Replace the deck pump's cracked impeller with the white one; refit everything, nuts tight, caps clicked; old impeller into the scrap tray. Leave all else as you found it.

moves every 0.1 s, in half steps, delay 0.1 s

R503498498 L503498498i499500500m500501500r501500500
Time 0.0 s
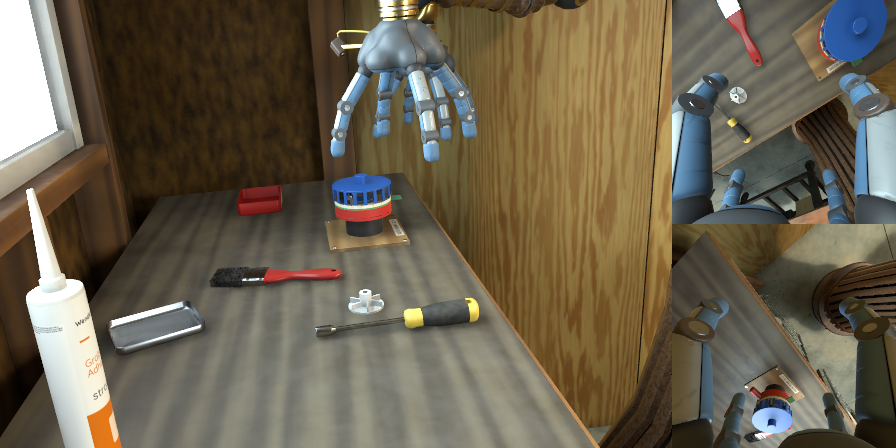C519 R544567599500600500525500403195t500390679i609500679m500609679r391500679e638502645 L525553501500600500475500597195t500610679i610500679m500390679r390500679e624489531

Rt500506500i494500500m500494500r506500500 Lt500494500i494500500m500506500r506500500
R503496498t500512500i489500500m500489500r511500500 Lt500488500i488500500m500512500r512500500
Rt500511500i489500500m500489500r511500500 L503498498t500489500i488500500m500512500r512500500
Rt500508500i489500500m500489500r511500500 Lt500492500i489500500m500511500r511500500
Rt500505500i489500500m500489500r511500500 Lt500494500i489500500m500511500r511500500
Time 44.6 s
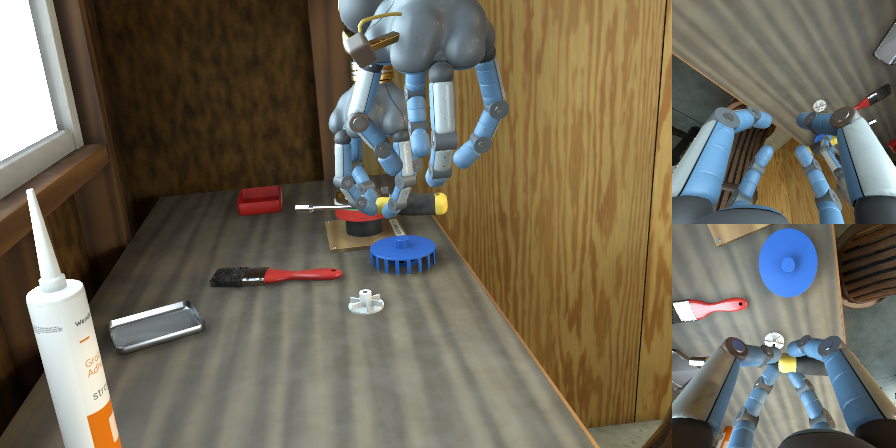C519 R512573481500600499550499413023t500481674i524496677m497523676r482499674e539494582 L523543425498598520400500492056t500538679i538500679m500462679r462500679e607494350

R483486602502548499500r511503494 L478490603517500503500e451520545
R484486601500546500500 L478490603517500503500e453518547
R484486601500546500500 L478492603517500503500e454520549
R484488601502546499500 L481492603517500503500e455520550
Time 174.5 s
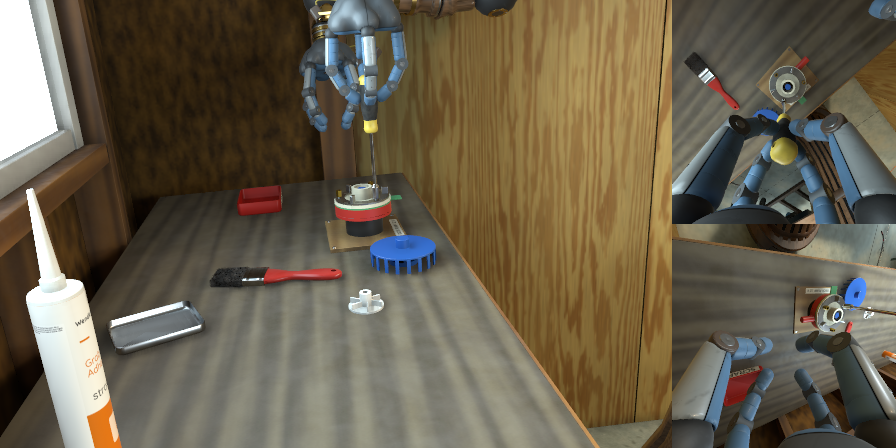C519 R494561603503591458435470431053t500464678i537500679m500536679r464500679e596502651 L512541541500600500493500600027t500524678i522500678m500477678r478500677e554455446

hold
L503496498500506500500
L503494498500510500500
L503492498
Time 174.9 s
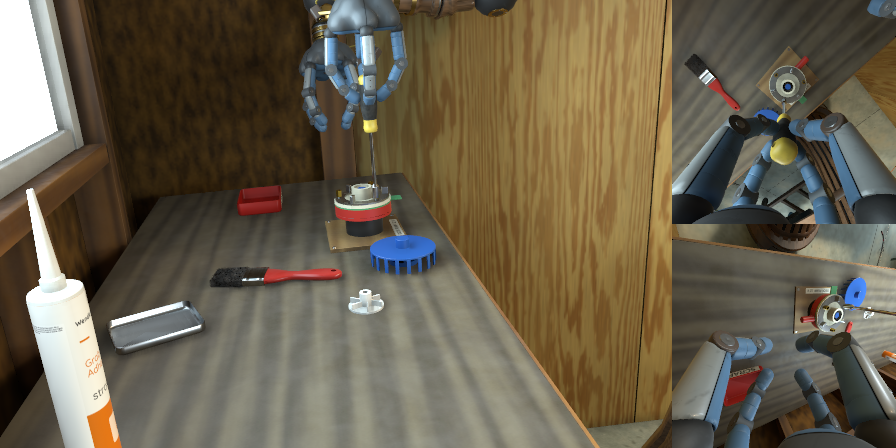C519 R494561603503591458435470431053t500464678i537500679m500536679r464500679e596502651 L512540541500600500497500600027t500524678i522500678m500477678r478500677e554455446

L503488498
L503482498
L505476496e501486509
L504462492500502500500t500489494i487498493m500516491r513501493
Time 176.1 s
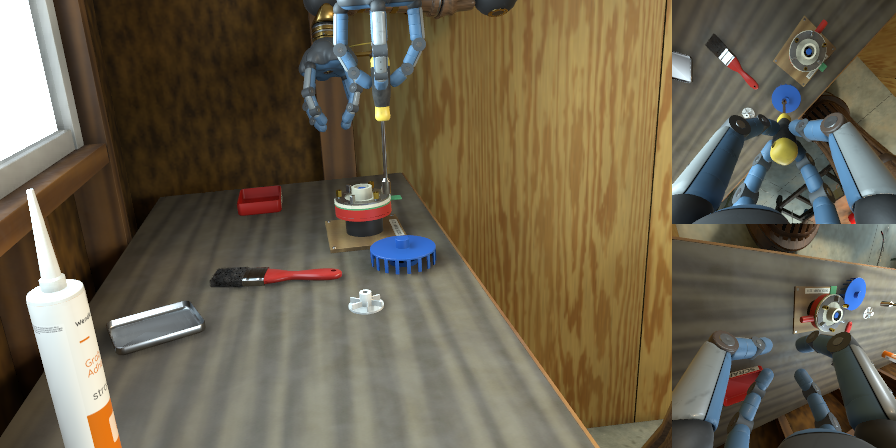C519 R494561603503591458435470430053t500464678i537500679m500536679r464500679e596502651 L518531508499600500505500600026t500523677i522500678m500477678r479500677e559445412

L521502400499504498500e526502417
L520502399499504498500e530500419
L520502396499504498500e534498421
L520502396499506498500e538500420
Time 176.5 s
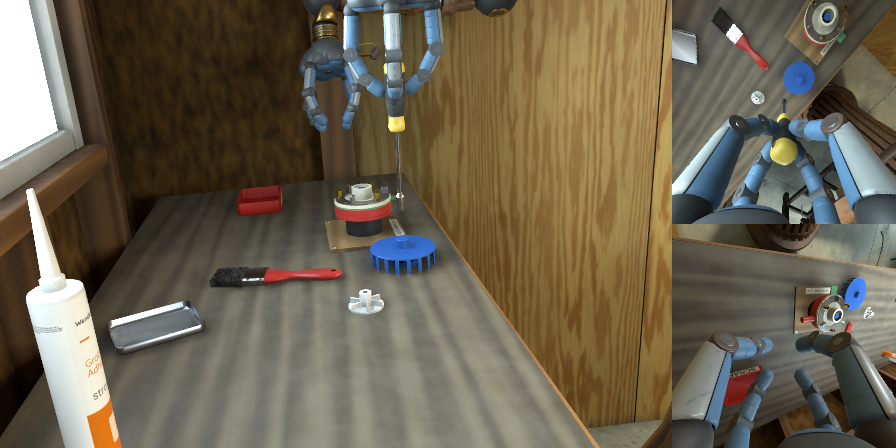C519 R494561603503590457435469431053t500464678i537500679m500536679r464500679e596502651 L522532487499600500508500600026t500523677i522500677m500477678r479500677e566444392

L520502399e540502423
L520500399499504498500e542502429
L520502399499506498500e548500427
L520502399500506500500e552502429
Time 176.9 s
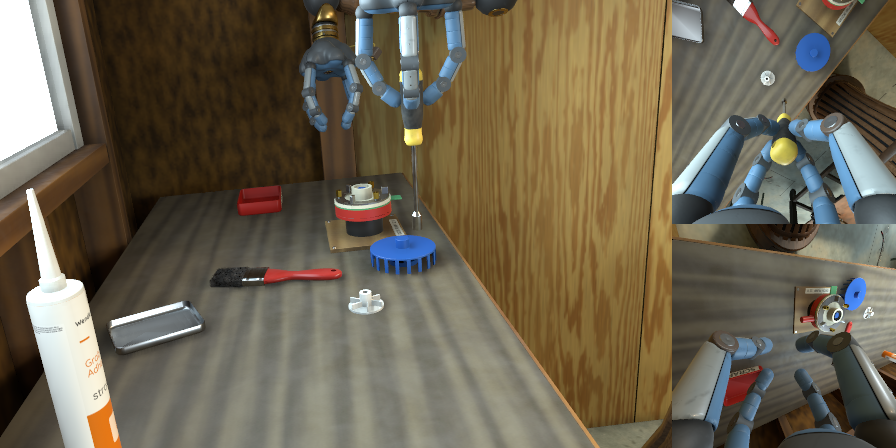C519 R494561603503590458435469431053t500464678i537500679m500536679r464500679e596502651 L526532464499600500512500599026t500523677i522500678m500477678r479500677e577444374

L520500399500504500500e556498431
L522502397499504498500e555498440
L522502397499504498500e556500444
L520502399499504498500e560504443
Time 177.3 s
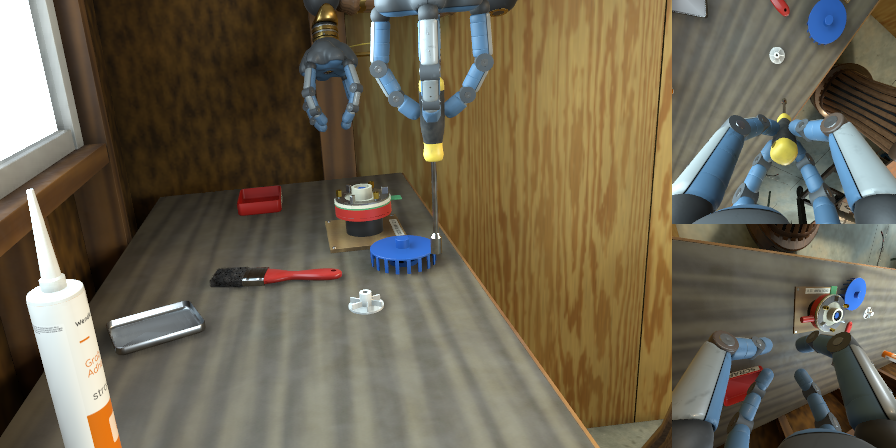C519 R494561603503590458435469431053t500464678i537500679m500536679r464500679e596502651 L530533442499600500516500599026t500523677i522500677m500477678r479500677e591443358

L520502399500504500500e563504447
L521502400500506500500e562504452
L519500404e560504456
L517500421499504498500i482498490m501522487e546504469
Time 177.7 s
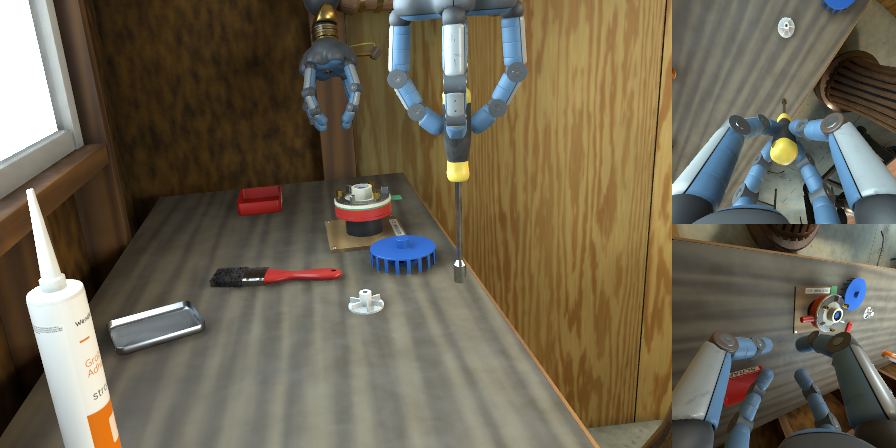C519 R494561603503590458435469431053t500464678i537500679m500536679r464500679e596502651 L533534423500600501519499598026t500523677i522500677m500477678r479500677e603443349

L513500443e530504480
L508500470e512498493
L503498490498500501500e500500500
Le494500505
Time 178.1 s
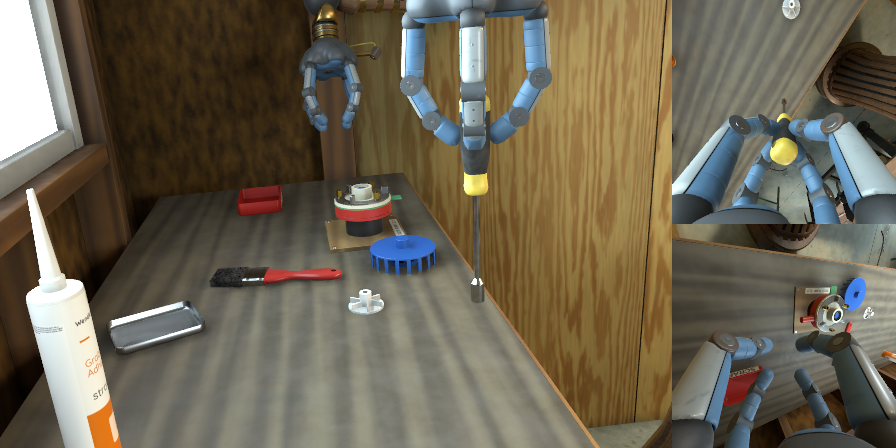C519 R494561603503591458435470431053t500464678i537500679m500536679r464500679e596502651 L535534412500600500521500598026t500523677i522500677m500477678r479500677e611444343

L503498500
hold
hold
hold
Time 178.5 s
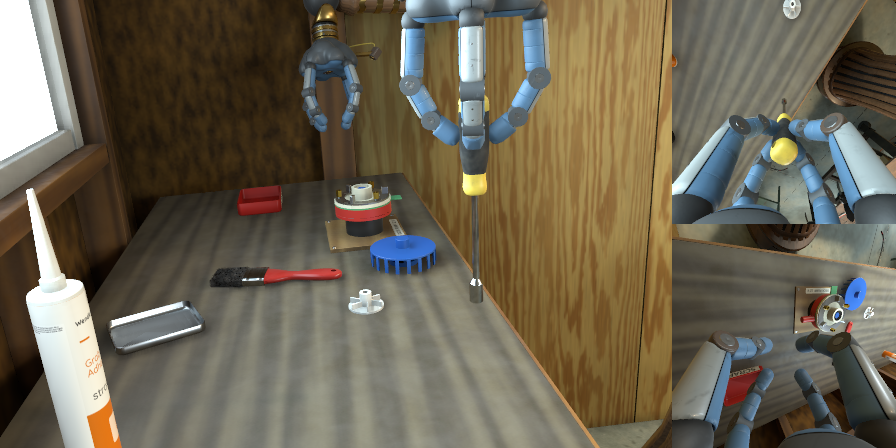C519 R494561603503591458435470431053t500464678i537500679m500536679r464500679e596502651 L535534413500600500521500598026t500523677i522500677m500477678r479500677e611443343

hold
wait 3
L503500500
hold
L503500498
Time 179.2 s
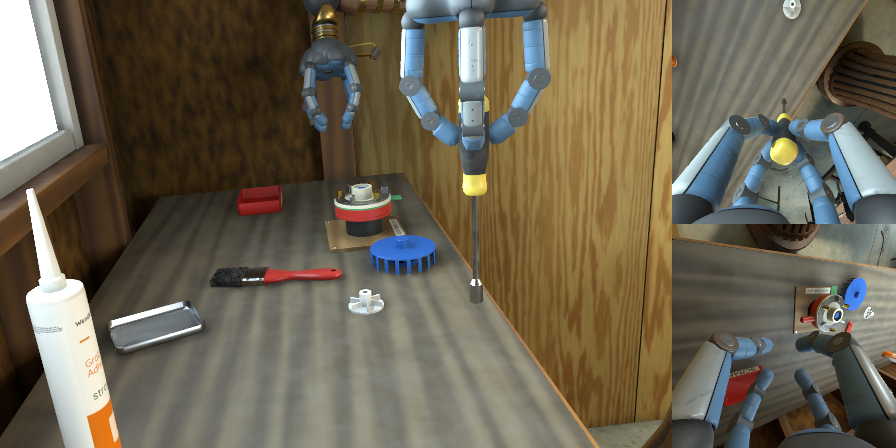C519 R494561603503591458435470431053t500464678i537500679m500536679r464500679e596502651 L535534413500600500521500598026t500523677i522500677m500477678r479500677e611443344

hold
hold
R512496476504504499500t500502500i497500500m500498500r503500500
R522498452508512497500t500507500i492500500m500492500r509500500
R531500430515520497500t500511500i488500500m500489500r512500500
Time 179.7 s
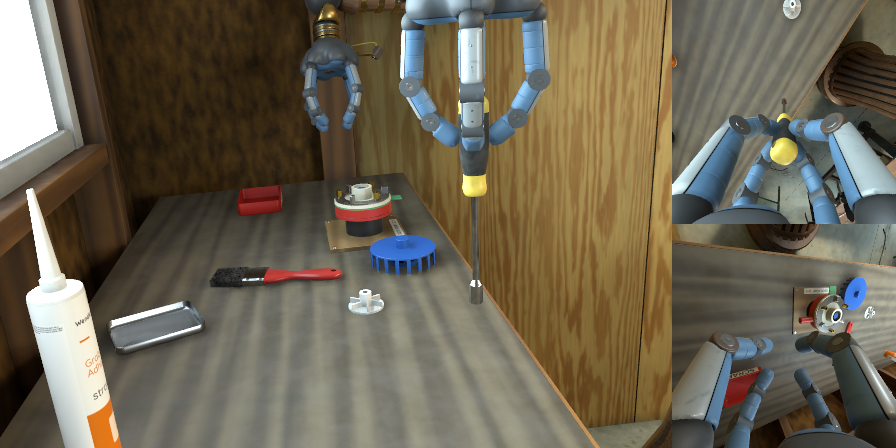C519 R496562598502592460432472433048t500466678i534500679m500534679r467500679e597503651 L535535413500600500521500598026t500523677i522500677m500477678r479500677e611443343

R536502414519528496500t500511501i488500500m500488500r513500500e495500496
R539506407524536495500t500509501i494500500m500493500r506500500e484496492
R539514407525538494500t500505500i494500500m500495500r505500499e468498484
R537522408525538494500t500502498i496500498m500496498r505500498e453502473
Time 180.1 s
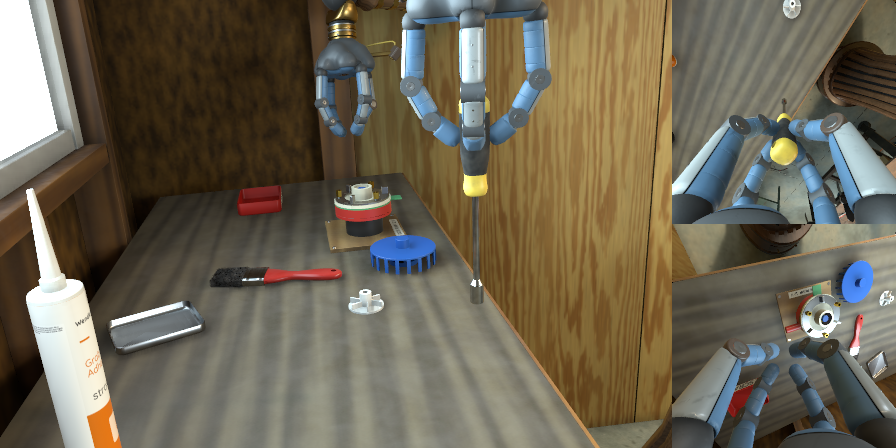C519 R503563582498597475418484446026t500478679i524500679m500524679r477500679e597503651 L535534413500600500521500598026t500523677i522500677m500477678r479500677e611443343

R535532412525540494500t500505497i491500496m500492496r510500496e443506463
R531546420524536492500t500501500i498500500m500499500r501500500
R527558436521532495500t500503500i496500499m500497499r503500499
R519558459515522497500t500504499i495500498m500495498r504500498 L503498500
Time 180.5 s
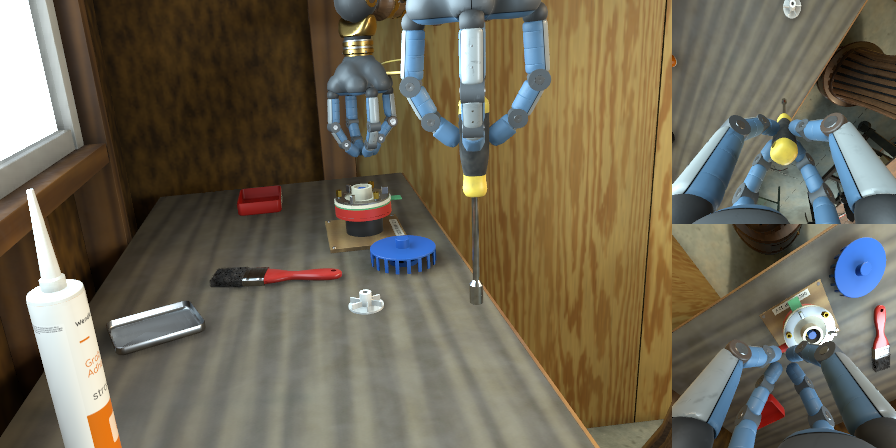C519 R510574563498600496404497472018t500481678i518500678m500519677r483500677e584507641 L535535412500600500521500598026t500523677i522500677m500477678r479500677e611443344

R510554480508514497500t500499501i502500501m500501501r497500501
R505546494
R503534500t500500502i502500503m500503503r498500503
R504518502t500504500i497500501m500498501r502500501
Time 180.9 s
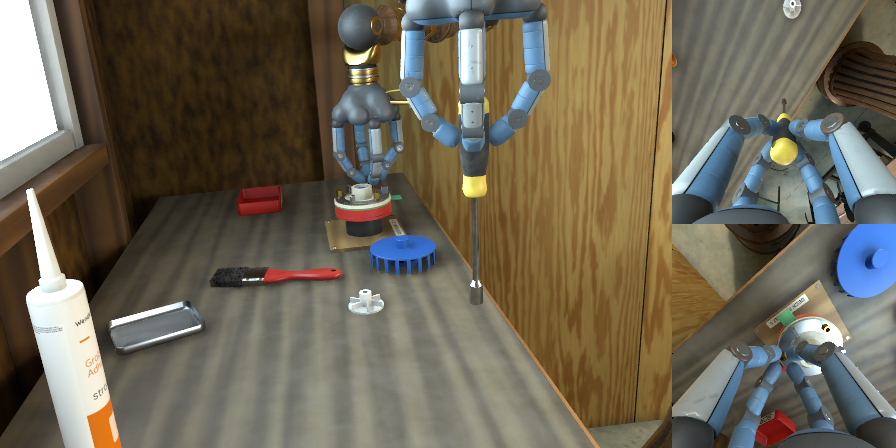C519 R511585560500600500402500478019t500481679i519500679m500520678r481500679e583512637 L535535413500600500521500598026t500523677i522500677m500477678r479500677e611443343

R503504500501500502500t500505500i495500500m500496500r504500500e493496498
Rt500505500i494500500m500495500r506500500
Rt500505500i494500500m500495500
Rt500505500i494500500m500495500r505500500
